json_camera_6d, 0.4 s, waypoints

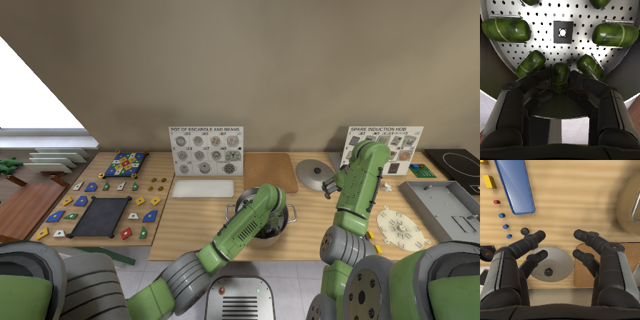R 412 144 697, 0 65 76, -100 0 0, 43, tips 18 -30 146, 18 30 146, -18 30 146, -18 -30 146. L 97 295 676, 1 70 71, 100 -4 3, 27, tips 19 21 146, 18 -22 146, -18 -21 146, -18 20 146. Base. Head 0 49. Camera 826, 0 -65 -76
{"right": {"position": [0.412, 0.144, 0.697], "rotation": [-0.001, 0.760, -0.650, -1.000, -0.001, 0.000], "gripper": 0.043, "thumb": [0.018, -0.030, 0.146], "index": [0.018, 0.030, 0.146], "middle": [-0.018, 0.030, 0.146], "ring": [-0.018, -0.030, 0.146]}, "left": {"position": [0.097, 0.295, 0.676], "rotation": [-0.052, -0.714, 0.699, 0.999, -0.043, 0.030], "gripper": 0.027, "thumb": [0.019, 0.021, 0.146], "index": [0.018, -0.022, 0.146], "middle": [-0.018, -0.021, 0.146], "ring": [-0.018, 0.020, 0.146]}, "base": [0.000, 0.000, 0.000], "head": [0.001, 0.861]}

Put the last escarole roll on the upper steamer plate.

{"right": {"position": [0.412, 0.144, 0.697], "rotation": [-0.001, 0.760, -0.650, -1.000, -0.001, 0.000], "gripper": 0.044, "thumb": [0.018, -0.030, 0.146], "index": [0.018, 0.030, 0.146], "middle": [-0.018, 0.030, 0.146], "ring": [-0.018, -0.030, 0.146]}, "left": {"position": [0.097, 0.285, 0.665], "rotation": [-0.052, -0.713, 0.699, 0.999, -0.042, 0.031], "gripper": 0.028, "thumb": [0.019, 0.023, 0.147], "index": [0.018, -0.021, 0.146], "middle": [-0.018, -0.022, 0.147], "ring": [-0.018, 0.022, 0.147]}, "base": [0.000, 0.000, 0.000], "head": [-0.002, 0.861]}
